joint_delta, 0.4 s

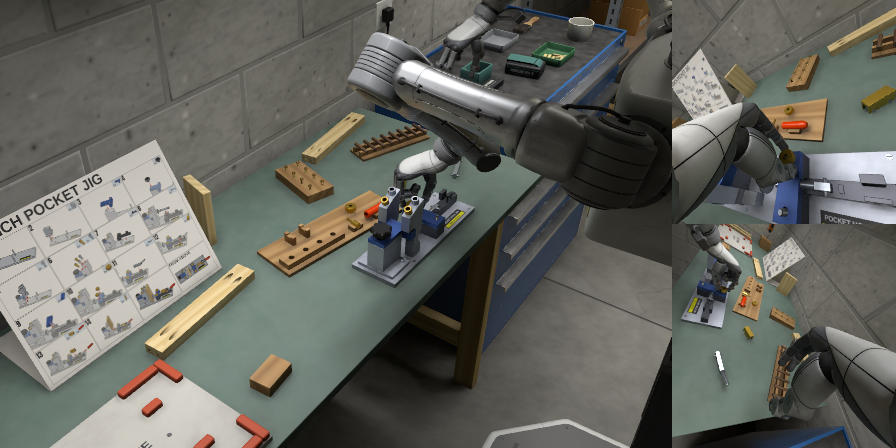R joints 60 89 -66 98 121 -50 -43, 609 -457 1057, 0 0 -100, 57 82 0, 51, tips 13 17 134, 25 85 136, 7 85 135, -11 44 71. L joints 97 13 -115 112 58 -82 155, 527 -68 920, 0 1 -100, -90 -44 -1, 11, tips 15 -31 134, 16 -70 136, 7 -47 80, -11 -43 71. Torso joints 803. Base. Camera -51 1103 1806, 45 -67 -59, -83 -55 0

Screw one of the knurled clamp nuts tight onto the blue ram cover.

R500500500500500500500499t500499500i500500500m500500500r500500500 L512571414554250673321489t502480493i503519493m500500496r500500497 B500500500
